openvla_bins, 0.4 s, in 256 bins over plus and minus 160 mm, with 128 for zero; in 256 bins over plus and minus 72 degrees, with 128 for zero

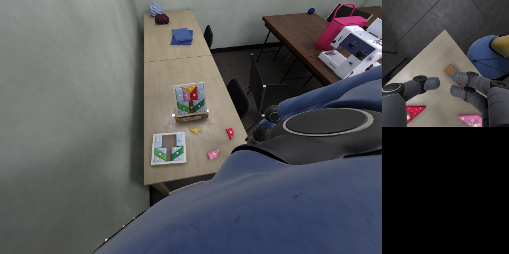R 359 162 917, 1 54 84, -56 70 -44, 19, tips 0 -21 158, 15 21 160, -15 20 160. Base. Head -30 58. Camera 929, 0 -53 -85

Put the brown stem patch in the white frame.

120 131 125 129 138 145 33 128 128 128 128 128 128 128 128 128 128 128 128 128 128
